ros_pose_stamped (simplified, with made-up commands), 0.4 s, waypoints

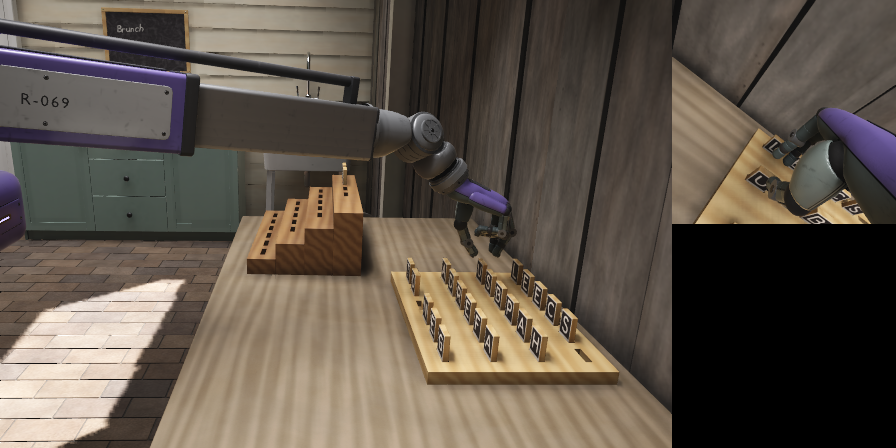R 823 334 78, 11 0 -99, 99 0 11, 21, tips 15 29 122, 24 65 123, 6 66 123, -9 31 78, -18 32 70. Base. Camera 526 -543 382, 5 96 -29, 100 -4 3
pose: {position: {x: 0.8225, y: 0.3338, z: 0.0783}, orientation: {x: 0.704, y: 0.708, z: 0.039, w: 0.036}}
gripper: {position: 0.0214}
thumb: {thumb_x: 0.0147, thumb_y: 0.0292, thumb_z: 0.1218}
index: {index_x: 0.0237, index_y: 0.0653, index_z: 0.1233}
middle: {middle_x: 0.0062, middle_y: 0.0659, middle_z: 0.1232}
ring: {ring_x: -0.0088, ring_y: 0.0313, ring_z: 0.0779}
little: {little_x: -0.0183, little_y: 0.0322, little_z: 0.0702}
base: {forward: 0.0000, left: 0.0000, turn_left: 0.000}

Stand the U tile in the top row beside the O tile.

pose: {position: {x: 0.8213, y: 0.3348, z: 0.0530}, orientation: {x: 0.707, y: 0.705, z: 0.038, w: 0.037}}
thumb: {thumb_x: 0.0148, thumb_y: 0.0297, thumb_z: 0.1217}
index: {index_x: 0.0233, index_y: 0.0649, index_z: 0.1229}
ring: {ring_x: -0.0089, ring_y: 0.0312, ring_z: 0.0769}
little: {little_x: -0.0179, little_y: 0.0325, little_z: 0.0709}
base: {forward: -0.0001, left: 0.0000, turn_left: 0.000}
